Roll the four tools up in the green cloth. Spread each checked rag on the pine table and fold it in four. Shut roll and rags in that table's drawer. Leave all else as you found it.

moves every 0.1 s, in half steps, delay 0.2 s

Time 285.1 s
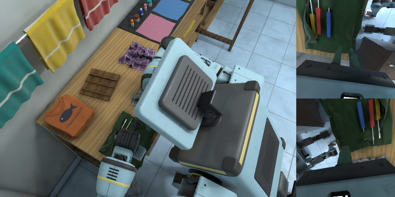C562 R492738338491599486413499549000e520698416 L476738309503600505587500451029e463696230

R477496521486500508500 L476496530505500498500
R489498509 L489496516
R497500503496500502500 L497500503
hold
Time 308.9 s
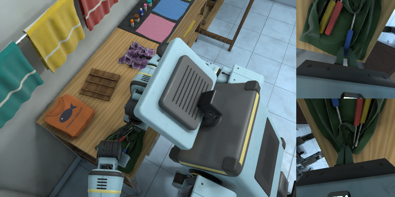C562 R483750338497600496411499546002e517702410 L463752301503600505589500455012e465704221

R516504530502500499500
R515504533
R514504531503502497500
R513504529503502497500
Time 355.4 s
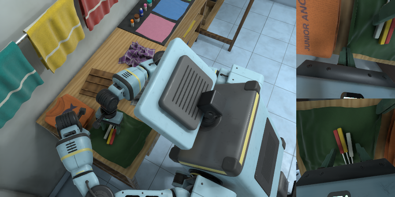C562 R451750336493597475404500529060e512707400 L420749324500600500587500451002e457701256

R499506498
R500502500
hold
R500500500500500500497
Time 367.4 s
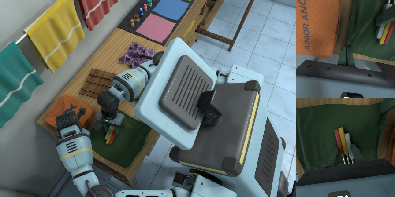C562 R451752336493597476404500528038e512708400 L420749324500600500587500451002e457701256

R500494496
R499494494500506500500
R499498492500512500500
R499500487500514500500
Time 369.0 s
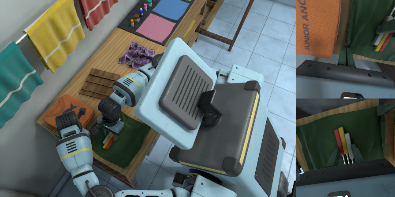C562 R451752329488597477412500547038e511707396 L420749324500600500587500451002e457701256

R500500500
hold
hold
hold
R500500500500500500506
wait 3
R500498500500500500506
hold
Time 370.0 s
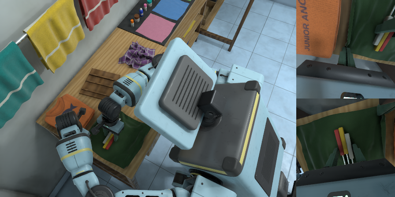C562 R451752329488597477412500547044e511707396 L420749324500600500587500451002e457701256

hold
hold
R500494500
R501482502
R501470506
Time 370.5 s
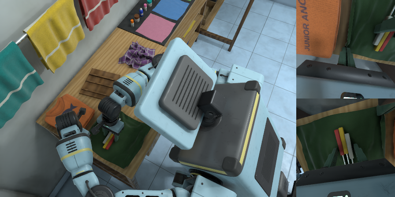C562 R451751329488597477412500547050e511707396 L420749324500600500587500451002e457701256

R501466508e505476506
R504468518
R504476533
R507482556500498500497
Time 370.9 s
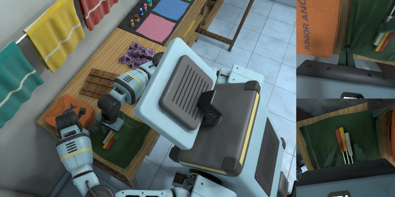C562 R451745331488597477412500547050e512702398 L420749324500600500587500451002e457702256

R511484578
R514486595500498500500e532496571
R515490603500496500500e537498573
R517492602500496500497e540500570
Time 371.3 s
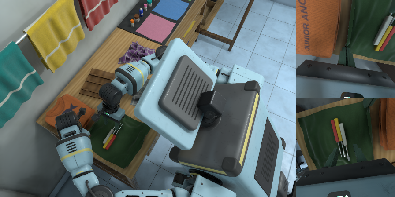C562 R453741345488597477411500547047e517702410 L420749324500600500587500451002e457701256

R516494596
R513500588
R512512582
R513524579500498500496
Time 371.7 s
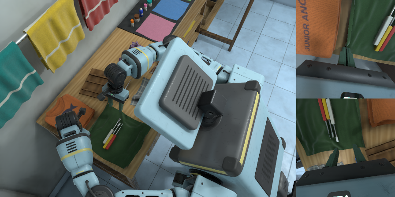C562 R457739369488596477411499545044e525703424 L420749324500600500587500451002e457701256

R514530577
R511530565e527512532
R508524547
R505514526
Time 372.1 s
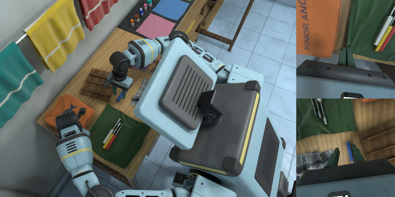C562 R460745385488596476410499544040e533707433 L420749324500600500587500451002e457701256

R502506510
R501502502502500499497
R500500500501502497497
hold
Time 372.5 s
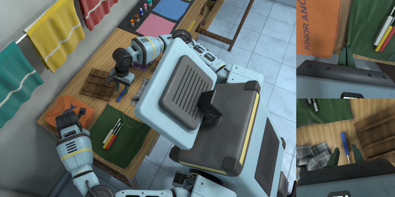C562 R460747388488596477410499544039e535708435 L420749324500600500587500451002e457701256

R500500500500500500500
hold
hold
hold
R500504500500500500497
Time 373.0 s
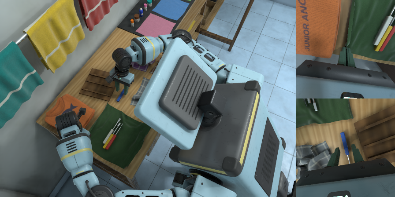C562 R461747388489597477410500544037e534708435 L420749324500600500587500451002e457701256

R501510502
R501516502500500500497
R501520502
R503518501500500500497
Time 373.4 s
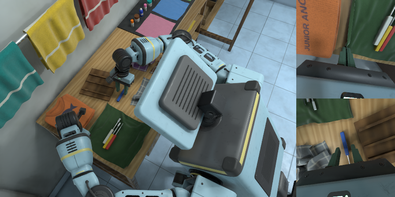C562 R461749389489597477410500544031e535709435 L420749324500600500587500451002e457701256

R503512501
R501506502
hold
hold
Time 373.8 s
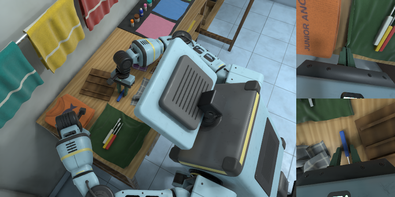C562 R461752389489597477410500544028e535710436 L420749324500600500587500451002e457701256

R500500500500500500497
hold
R500500500500500500497
hold
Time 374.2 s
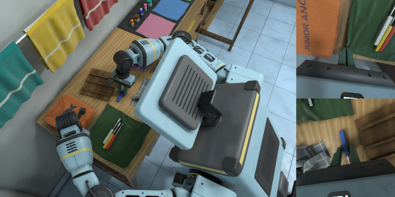C562 R461752389489597477410500544025e535710436 L420749324500600500587500451002e457701256

R500500500500500500497
hold
R500500500500500500497
hold
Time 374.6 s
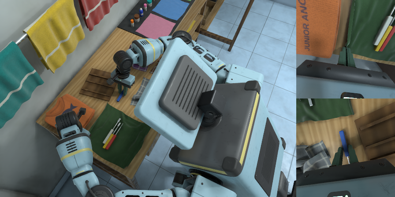C562 R461752389489597477410500544016e535710436 L420749324500600500587500451002e457701256

R500500500500500500497
hold
R500500500500500500497
hold
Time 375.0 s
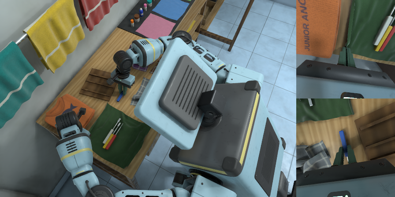C562 R461752389489597477410500544012e535710436 L420749324500600500587500451002e457701256

R500500500500500500497
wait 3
R499482498
R499464498
R500454496
R500458491
R499474478e494480492
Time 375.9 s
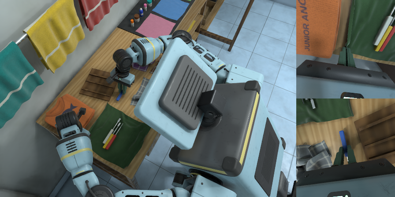C562 R461747389488597477410500544012e535708435 L420749324500600500587500451002e457701256

R495488465500502500500
R491496441
R487498421
R484500404500502500500
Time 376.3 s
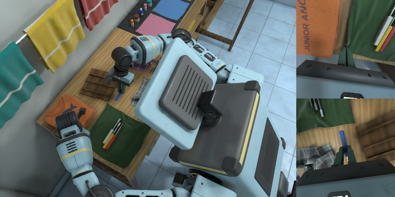C562 R460742383488597477411500545012e531705431 L420749324500600500587500451002e457701256

R482500396e457488443
R481498394500502500500
R482498396
R485500408498502501500
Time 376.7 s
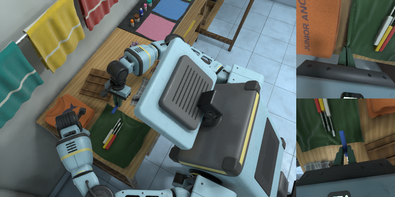C562 R457742361488597478411500546012e521703419 L420749324500600500587500451002e457701257

R487500421
R488506433
R488512439e482496454
R489518446
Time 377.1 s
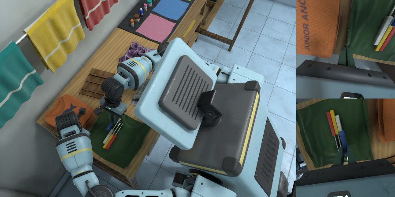C562 R453742342488597477412500547012e514703405 L420749324500600500587500451002e457701257

R490520454
R493518466
R496514476500502500500
hold
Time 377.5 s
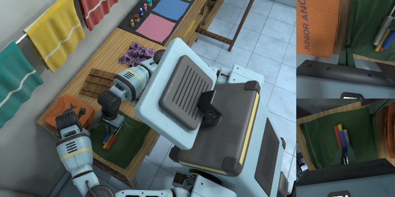C562 R451746331488597477412500547012e511704397 L420749324500600500587500451002e457701256

R499502498
hold
R500500500
hold
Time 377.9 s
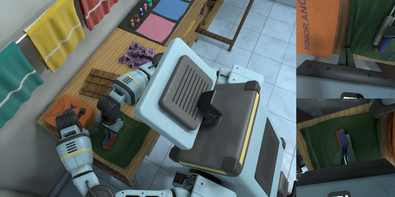C562 R451747329488597477412500548012e511704396 L420749324500600500587500451002e457701256

hold
R500502500
R497504499
R497506499
R500506500
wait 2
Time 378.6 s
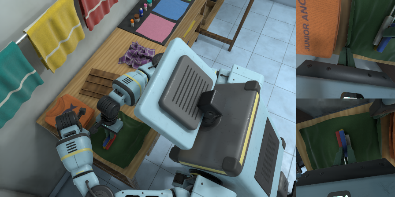C562 R450748329488597477412500548012e511705395 L420749324500600500587500451002e457701256

hold
R498500501500500500507
hold
hold
hold
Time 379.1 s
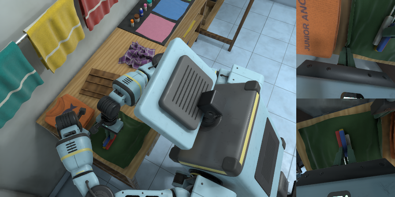C562 R450749329488597477412500548019e511705395 L420749324500600500587500451002e457701256

R502500499500500500507
hold
hold
hold
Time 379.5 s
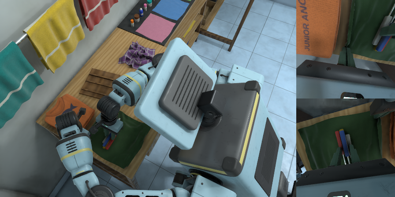C562 R450749329488597477412500548026e511705396 L420749324500600500587500451002e457701256

R498492501
R499478503
R502468504
R502468505
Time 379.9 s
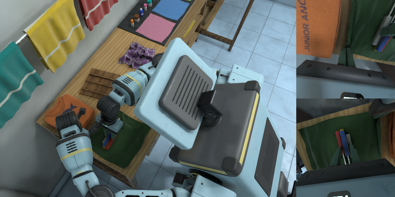C562 R450745329488597477412500548026e511704395 L420749324500600500587500451002e457701256

R500476515504500498503
R500490529507498497500
R497498547511498495500
R493502567512500492500e507488516
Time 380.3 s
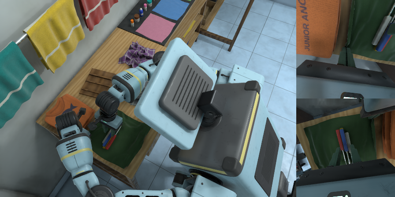C562 R450741332489597480412500547029e511701396 L420749324500600500587500451002e457701256

R488502582512500492500e510486522
R485502590513500494500
R484502592513498494503
R484502588512498492500
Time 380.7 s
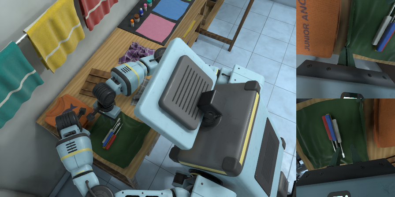C562 R448742349494599489412500547029e513699400 L420749324500600500587500451002e457701256

R486502576512500492500
R487502560513500494500
R490506542511498495500
R492514526505496498500
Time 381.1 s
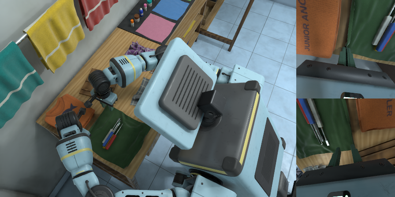C562 R445742366499600497411500546032e514699402 L420749324500600500587500451002e457701256

R493522514503496501500
R495522509501496502500
R498514505
R499506503
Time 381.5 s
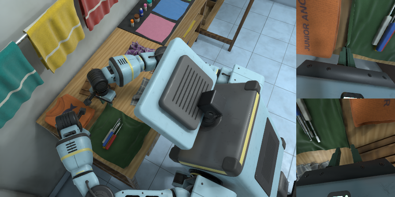C562 R444746370500600500410500544032e513701402 L420749324500600500587500451002e457701256

hold
hold
R498508501500500500497
R496514502
R493520503
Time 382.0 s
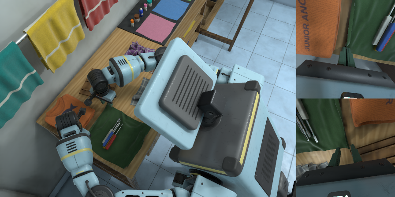C562 R443748371500600500410500543029e513701402 L420749324500600500587500451002e457701256

R493524503500502500497
R495522502
R496516502500502500500
R498508501
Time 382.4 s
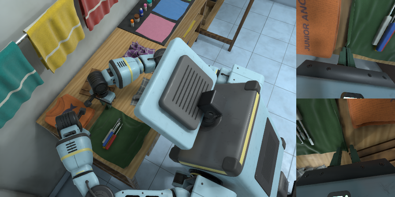C562 R442752371500600500410500544026e513704401 L420749324500600500587500451002e457701256

R498504501
hold
R500502500500500500497
hold
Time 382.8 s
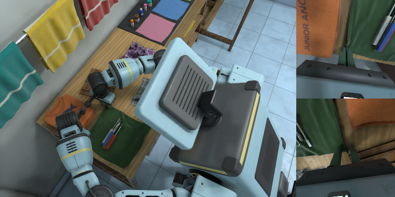C562 R442753371500600500411500545025e512705401 L420749324500600500587500451002e457701256

hold
R502502499500500500497e501492502
R505502498
R507502497500500500497
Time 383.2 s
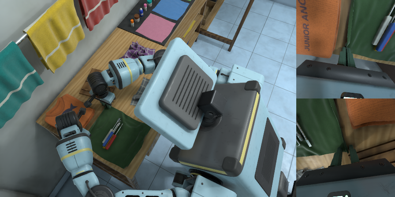C562 R442753371500600500411500545020e513704401 L420749324500600500587500451002e457701256

R507502497
R505502498500500500497
R504502498
R504502498500500500497
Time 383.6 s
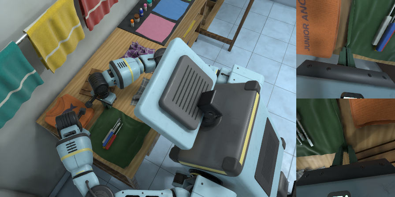C562 R443753371500600500411500545014e513704403 L420749324500600500587500451002e457701256

R503502497
R501502497500500500497
hold
R500502500500500500497
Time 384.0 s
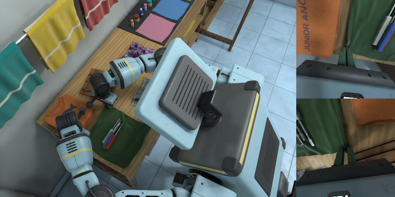C562 R444753370500600500411500545006e513704403 L420749324500600500587500451002e457701256

hold
R500502500
hold
hold
R500500500500500500507
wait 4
R504490500500504500500 L504498498500498500500
R508476499500506500500 L507492497500496500500
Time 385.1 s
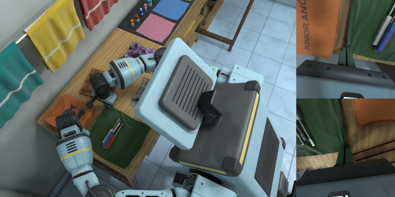C562 R444753370500600500411500545003e513704403 L420749324500600500587500451002e457701256

R515456495500504500500 L515478493
R526442489 L523466488
R540438482 L536452477
R552442475 L550446469
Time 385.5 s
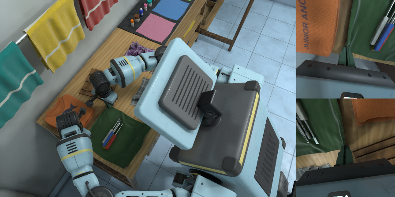C562 R447746369500600500412500547003e515699405 L422746323500600500588500452002e457700254

R563454465e518468527 L563454463e511476447
R571472462e519474529 L569474458e513480446
R567492464 L565494460
R558508468 L557510466
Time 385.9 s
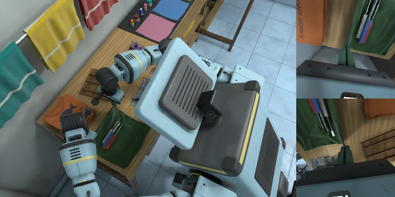C562 R461734362499600500412499547003e519693411 L436736315499600500588501452002e459695243

R547520473 L547520473
R539528478 L538528477
R530532484 L529532483
R521534488 L520534487
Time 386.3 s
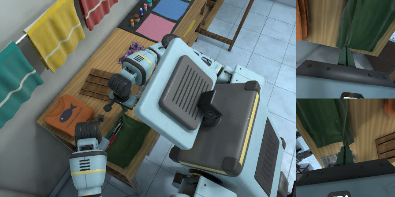C562 R472738356500600500412500547003e520695414 L447739308500600500588501452002e461697234

R512536492 L512538492
R505536498e500514504 L505538496
R500534500e499512503 L499534498
R497532503e499514503 L495530502
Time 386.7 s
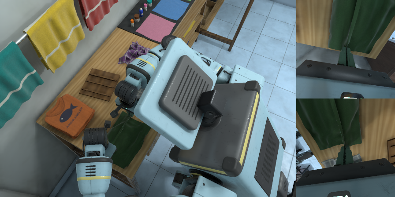C562 R475746354500600500412500547003e520698415 L450747307500600500588500452002e462701231

R495526504 L494524505
R494518505 L493518503
R494512505 L495512502
R495506502 L495506502
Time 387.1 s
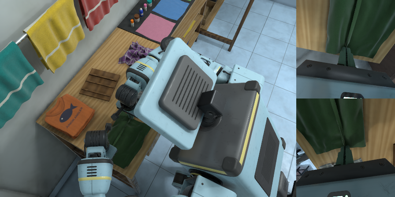C562 R474751355500600500412500547003e520701416 L449752307500600500588500452002e461703231

R496502502
hold
hold
R502500499500500500510 L502500499500500500510
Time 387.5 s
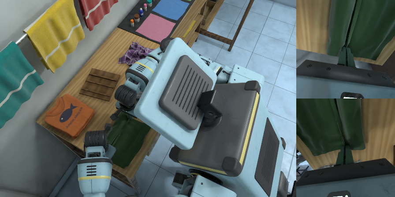C562 R473752355500600500412500547003e520702416 L448753308500600500588500452002e461704232

R505500498500500500513 L505500498500500500514
R507500497 L506500495
R507496497500500500503 L506496495500500500503
R505486498 L507486497
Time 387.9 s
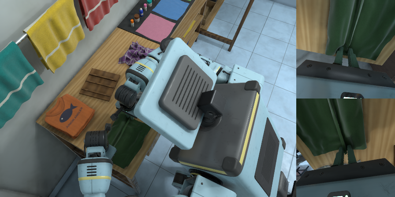C562 R474752355500600500412500547016e520702416 L449753307500600500588500452016e461704231

R504474498500500500503 L505474498500500500503e503480501
R503470497 L504470498
R506472495 L505472498
R517484488 L516484491
